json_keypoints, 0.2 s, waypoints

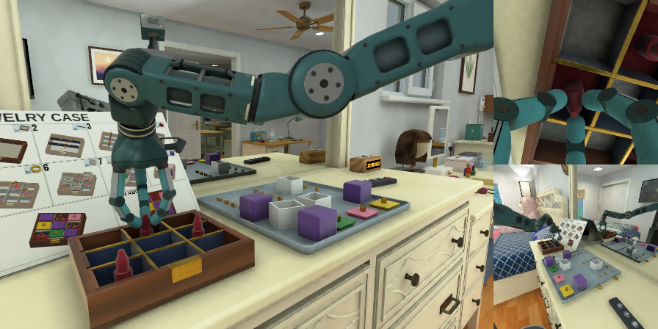R 485 446 71, -1 -2 -100, -97 23 1, 19, tips 0 -19 152, 14 8 153, -16 9 152. Base. Camera -12 586 238, 79 -59 -15, -60 -80 -2
{"arm": {"points": [486.7, 448.3, 190.5, 503.9, 441.4, 70.4, 466.3, 450.2, 70.7], "thumb": [0.0, -18.6, 152.3], "index": [14.0, 8.1, 152.9], "middle": [-15.6, 9.0, 152.3]}, "base": [0.0, 0.0, 0.000]}

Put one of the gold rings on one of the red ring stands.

{"arm": {"points": [485.8, 447.1, 220.5, 507.3, 440.6, 100.4, 462.9, 450.9, 100.6], "thumb": [0.0, -21.6, 152.3], "index": [18.7, 10.4, 152.9], "middle": [-18.2, 10.2, 152.3]}, "base": [-0.4, 0.0, 0.001]}
